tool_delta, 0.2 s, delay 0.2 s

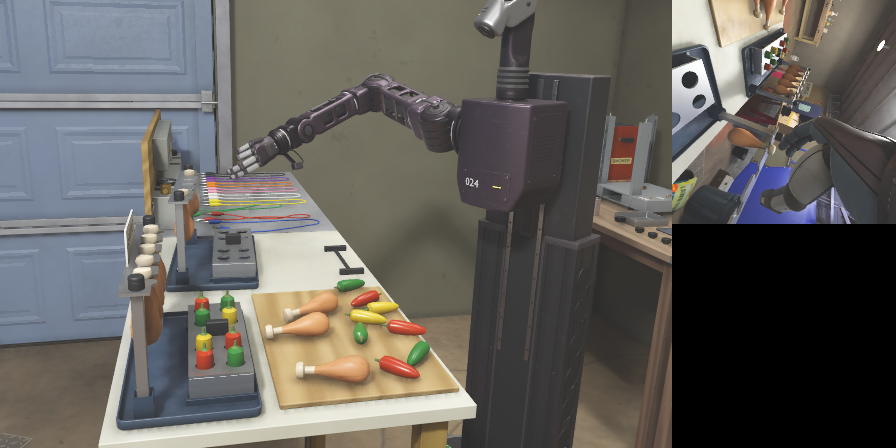R -234 293 1516, -89 46 -3, 1 -4 -100, 50, tips 12 8 104, 20 71 105, 5 70 105, -8 34 55, -18 33 50. Base. Camera 535, 1 27 96, 100 -2 0

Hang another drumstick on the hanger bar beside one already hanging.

R557612541487544501501t500500500i500500500m500500500r500500499l500500500
